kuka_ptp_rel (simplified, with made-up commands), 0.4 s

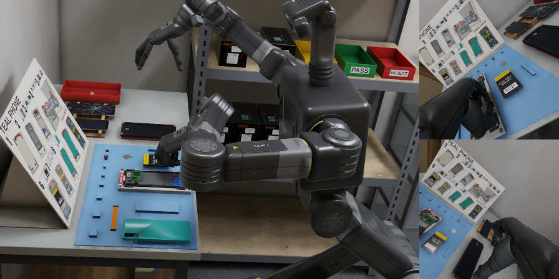R joints 120 57 -73 118 -96 97 -120, 451 -225 253, 0 0 -100, 100 0 0, 96, tips 15 -12 123, 21 106 124, 4 106 125, -13 107 122, -28 104 102. L joints 98 14 -93 121 51 -97 104, 412 -34 30, 1 0 -100, -100 3 -1, 2, tips 18 -34 106, 19 -57 108, 7 -45 66, -10 -41 59, -21 -40 53. Torso joints 193. Base. Camera 548 1324 886, -15 -86 -48, -99 11 11

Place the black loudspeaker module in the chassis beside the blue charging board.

R: PTP_REL {A1 0.18, A2 0.00, A3 0.11, A4 -0.12, A5 0.13, A6 0.12, A7 -0.11}
L: PTP_REL {A1 -0.45, A2 1.99, A3 -0.84, A4 4.91, A5 -0.69, A6 -1.51, A7 2.60}
L: GRIP(0.3)
SET_torso({t1 -1.2})
